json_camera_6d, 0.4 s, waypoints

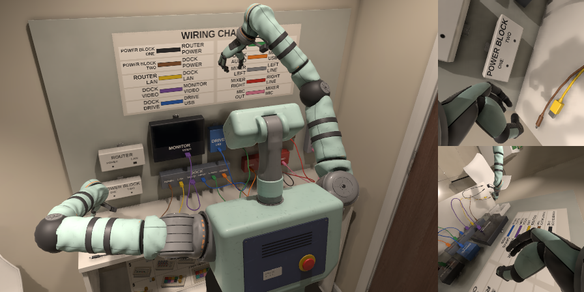R 50 -274 1125, 12 49 87, -98 18 3, 31, tips 13 17 105, 17 61 105, 4 61 105. L -481 260 1240, -37 83 41, 10 48 -87, 8, tips 15 -25 90, 15 -55 92, 5 -37 62. Base. Camera 921, 1 -88 -48
{"right": {"position": [0.050, -0.274, 1.125], "rotation": [0.143, 0.854, -0.499, -0.982, 0.185, 0.035], "gripper": 0.031, "thumb": [0.013, 0.017, 0.105], "index": [0.017, 0.061, 0.105], "middle": [0.004, 0.061, 0.105]}, "left": {"position": [-0.481, 0.260, 1.240], "rotation": [0.923, 0.283, 0.262, 0.100, 0.480, -0.871], "gripper": 0.008, "thumb": [0.015, -0.025, 0.090], "index": [0.015, -0.055, 0.092], "middle": [0.005, -0.037, 0.062]}, "base": [0.000, 0.000, 0.000]}

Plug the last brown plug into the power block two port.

{"right": {"position": [0.050, -0.274, 1.125], "rotation": [0.143, 0.854, -0.500, -0.982, 0.184, 0.034], "gripper": 0.031, "thumb": [0.013, 0.017, 0.104], "index": [0.018, 0.061, 0.106], "middle": [0.004, 0.061, 0.105]}, "left": {"position": [-0.510, 0.314, 1.266], "rotation": [0.911, 0.211, 0.355, 0.225, 0.467, -0.855], "gripper": 0.009, "thumb": [0.015, -0.025, 0.090], "index": [0.015, -0.055, 0.092], "middle": [0.005, -0.037, 0.062]}, "base": [0.000, 0.000, 0.000]}
